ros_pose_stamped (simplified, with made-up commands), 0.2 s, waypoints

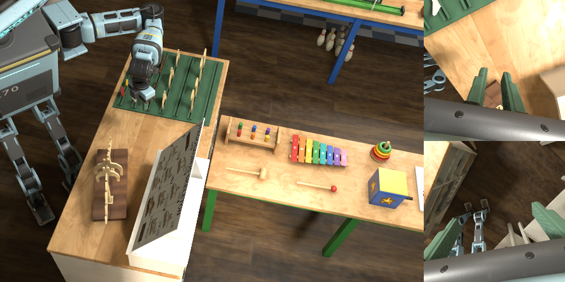R 433 -345 374, 0 0 -100, 0 -100 0, 110. L 371 372 199, 0 1 -100, 100 9 0, 22. Base. Camera 1369 -210 1567, -41 42 -81, 61 79 9
right_pose: {position: {x: 0.4335, y: -0.3449, z: 0.3736}, orientation: {x: -1.000, y: 0.001, z: 0.000, w: 0.001}}
right_gripper: {position: 0.1100}
left_pose: {position: {x: 0.3710, y: 0.3721, z: 0.1991}, orientation: {x: -0.674, y: -0.739, z: -0.002, w: 0.003}}
left_gripper: {position: 0.0222}
base: {forward: 0.0000, left: 0.0000, turn_left: 0.000}

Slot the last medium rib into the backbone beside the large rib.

right_pose: {position: {x: 0.4329, y: -0.3451, z: 0.3732}, orientation: {x: -1.000, y: 0.000, z: 0.000, w: 0.000}}
left_pose: {position: {x: 0.3415, y: 0.4156, z: 0.1912}, orientation: {x: -0.635, y: -0.773, z: -0.002, w: 0.005}}
base: {forward: -0.0003, left: -0.0002, turn_left: 0.000}
